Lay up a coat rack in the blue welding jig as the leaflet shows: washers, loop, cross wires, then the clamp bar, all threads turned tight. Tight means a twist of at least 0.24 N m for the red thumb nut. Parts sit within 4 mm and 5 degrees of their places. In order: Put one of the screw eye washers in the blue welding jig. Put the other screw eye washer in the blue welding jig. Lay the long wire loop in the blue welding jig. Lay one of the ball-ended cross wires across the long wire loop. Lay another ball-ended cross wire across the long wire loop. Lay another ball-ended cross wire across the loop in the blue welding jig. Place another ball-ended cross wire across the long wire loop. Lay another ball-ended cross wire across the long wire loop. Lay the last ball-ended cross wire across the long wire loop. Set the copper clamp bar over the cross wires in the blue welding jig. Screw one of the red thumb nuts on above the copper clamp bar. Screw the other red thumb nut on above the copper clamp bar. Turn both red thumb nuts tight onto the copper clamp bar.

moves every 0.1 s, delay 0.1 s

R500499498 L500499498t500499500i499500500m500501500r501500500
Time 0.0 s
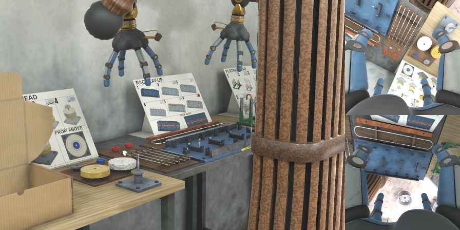C511 R565559814488599507597510522195t500390679i609500679m500609679r391500679e664460765 L464563719508599511550505414195t500610679i610500679m500390679r390500679e452511608

R500496498t500506500i494500500m500494500r506500500 L500496498t500494500i494500500m500506500r506500500
R500491498t500512500i489500500m500489500r511500500 L500492498t500488500i488500500m500512500r512500500
R500490499t500511500i489500500m500489500r511500500 L500492499t500489500i488500500m500512500r512500500
Rt500509500i489500500m500489500r511500500 Lt500491500i489500500m500511500r511500500
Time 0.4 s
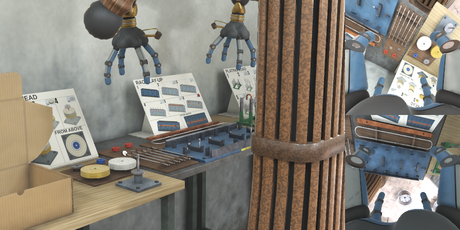C511 R565557814488599507597510522182t500399679i601500679m500601679r399500679e664459765 L464561719508599511550505414182t500601679i601500679m500399679r399500679e452510608

Rt500506500i489500500m500489500r511500500 Lt500494500i489500500m500511500r511500500
Rt500505500i489500500m500489500r511500500 L501499498t500495500i489500500m500511500r511500500
Rt500505500i489500500m500489500r511500500 Lt500495500i489500500m500511500r511500500
Rt500507500i489500500m500489500r511500500 Lt500493500i489500500m500511500r511500500
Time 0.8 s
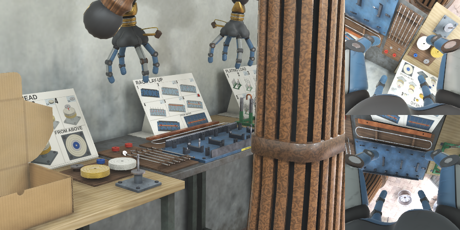C511 R565557814488599507597510522161t500408679i588500679m500588679r412500679e664459765 L464561719508599511550505414160t500592679i587500679m500413679r413500679e451510608

R501499497t500508500i489500500m500489500r511500500 Lt500492500i489500500m500511500r511500500
R501498496t500508500i489500500m500489500r511500500 L500499496t500491500i489500500m500511500r511500500
Rt500508500i489500500m500489500r511500500 Lt500491500i488500500m500512500r512500500
Rt500509500i489500500m500489500r511500500 Lt500491500i488500500m500512500r512500500
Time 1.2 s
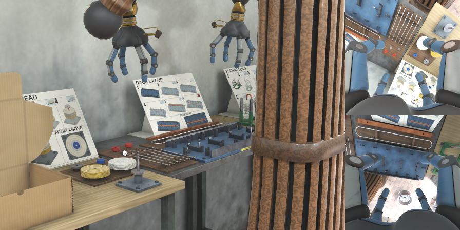C511 R565557813488599507597510522138t500417679i575500679m500575679r425500679e665459765 L464561718508599511550505414137t500582679i574500679m500426679r426500679e451510608

Rt500509500i488500500m500488500r512500500 Lt500491500i488500500m500512500r512500500
Rt500509500i488500500m500488500r512500500 Lt500491500i488500500m500512500r512500500
Rt500509500i488500500m500488500r512500500 Lt500490500i488500500m500512500r512500500
Rt500511500i487500500m500487500r513500500 Lt500488500i488500500m500512500r512500500
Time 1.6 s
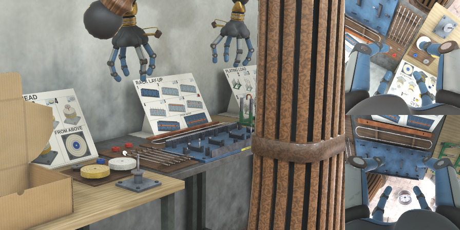C511 R565557813488599507597510522113t500428679i561500679m500561679r439500679e665459765 L464561718508599511550505414111t500571679i560500679m500440679r440500679e451510608

Rt500512500i487500500m500487500r513500500 Lt500488500i487500500m500513500r513500500
Rt500512500i487500500m500487500r513500500 Lt500488500i487500500m500513500r513500500
Rt500513500i487500500m500487500r513500500 Lt500487500i487500500m500513500r513500500
Rt500513499i487500499m500487499r513500499 Lt500487500i487500500m500513500r513500500
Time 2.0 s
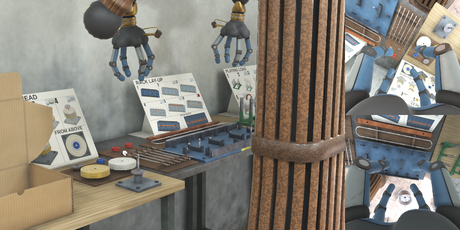C511 R565557813488599507597510522084t500443679i546500679m500546679r454500679e665459765 L464561718508599511550505414081t500556679i545500679m500455679r455500679e451510608

R498498498t500513499i487500499m500487499r513500499 Lt500487500i487500500m500513500r513500500
R496498498t500513500i494500500m500494500r506500500 Lt500487500i487500500m500513500r513500500
R494498498500499501500t500512500i495500500m500495500r505500500 Lt500487499i487500499m500514499r514500499
R493498498t500511500 Lt500487499i486500499m500514499r514500499
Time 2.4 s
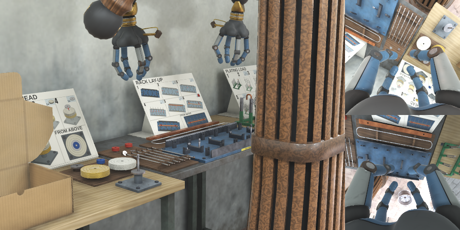C511 R564556813488599507597510522055t500459679i534500679m500534679r466500679e664459765 L464561718508599511550505414050t500539679i530500680m500470680r470500680e451510608

R491498497501500501500t500504498i489500496m500489496r511500496e494510500 Lt500487499i488500499m500509499r509500499
R488497497501499502500t500501500i499500500m500499500r501500500e494512499 Lt500489500i494500500m500506500r506500500
R486497496t500503499i496500498m500496498r504500498e492511501 Lt500489501i496500500m500504500r504500500
R485497496501499502500t500512496i487500494m500487494r513500494e491512501 Lt500499499i496500498m500505498r505500498
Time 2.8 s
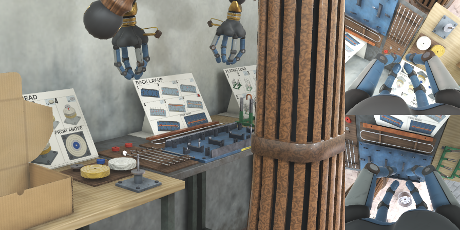C511 R559556813486599508596512523043t500466678i528500677m500528677r472500677e662462765 L464561718508599511550505414023t500524679i518500679m500481679r481500679e451510608

R483497496501499503500t500501500i503500501m500503501r497500501e490514500 Lt500491495i483500491m500517491r517500491
R481496495501499503500t500498502e489514500 Lt500496500i499500500m500501500r501500500
R480495495501499503500e488515500 Lt500492497i492500495m500508495r508500495
R478495494500499503500e487518499 Lt500486492i480499486m500520486r520499486
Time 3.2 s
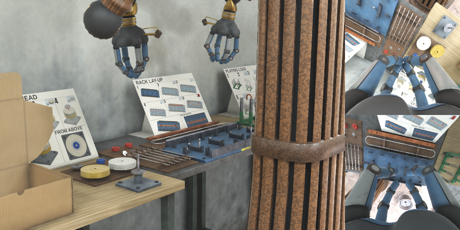C511 R551555812482598508596515525040t500469678i529500678m500529678r471500678e659467765 L464561718508599511550505414009t500516677i512501676m500487677r488501676e451510608

R477495495500499504500e486518499 Lt500501501i505499502m500496502r495499502
R476495494501499504500e485519498 Lt500502502i503499502m500498502r497499502
R476494493501499504500e484520497
R476494493501499504500e483521497 Lt500499499i498500499m500503498r502500499
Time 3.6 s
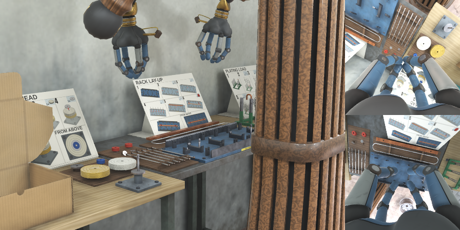C511 R541553810477597508594520526044t500468679i531500678m500531678r469500678e654475764 L464561718508599511550505414010t500516677i513500677m500486677r487500676e451510608

R476494493501499504500e482522496 Lt500501501i504500502m500497501r496500502
R475494492500500504500e481523495 Lm500496502
R475493491500500504500e480523494
R476494491500500504500e480523492 Lm500498501
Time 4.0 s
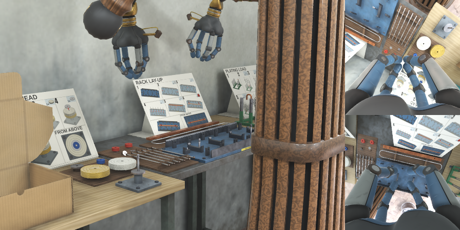C511 R530550808471595508593526527044t500468679i531500678m500531678r469500678e647484762 L464561718508599511550505414013t500517678i516500678m500484678r484500678e451510608

R476494491500500505500e480523491
R476494490500501505500e479524490
R478494490500501504500e478524489
R479494490500501504500e477524488
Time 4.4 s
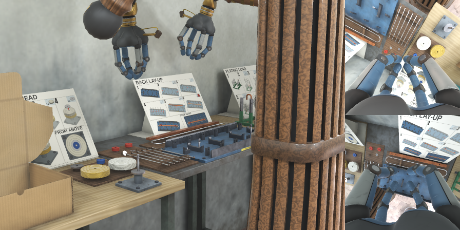C511 R519548805465593508591532526044t500468679i531500678m500531678r469500678e639494757 L464561718508599511550505414014t500517678i516500678m500483679r483500678e451510608

R480495490499502504500e477524486
R481497489498502504500e476523484
R482498488498502503500e476523483
R485499487498503503500e477523481
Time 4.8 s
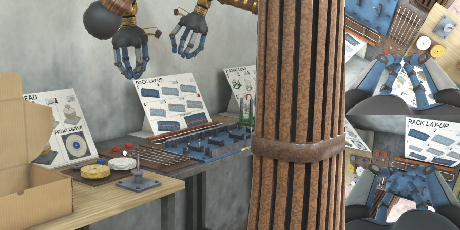C511 R510547801460591506589538523044t500468679i531500678m500531678r469500678e630505751 L464560718508599511550505414014t500517678i516500678m500483679r483500678e451510608

R486500486498503503500e477522479
R488501486498503503500e477521478
R489503485497503502500e477520477
R491504485497503502500e476519476
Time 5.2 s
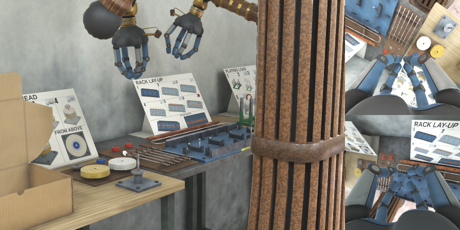C511 R504547796456590504589543518044t500468679i531500678m500531678r469500678e621515741 L464561718508599511550505414014t500517678i516500678m500483679r483500678e451510608

R492505485497502502500e477518475
R492505483498501502500e477517474
R493505483499499501500e476515473
R493504483501496501500e476514473
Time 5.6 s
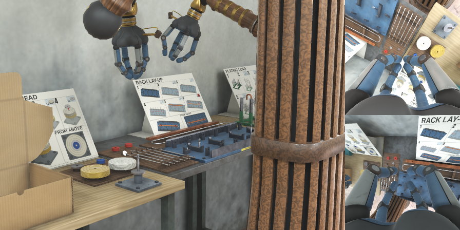C511 R500549789453588501588546514044t500468679i531500678m500531678r469500678e611523729 L464561718508599511550505414014t500517678i516500678m500483679r483500678e451510608

R493503483504492501500e476513472
R493500485508488502500e478511473
R494498488511485501500e481508476
R497498491513483501500e485506480
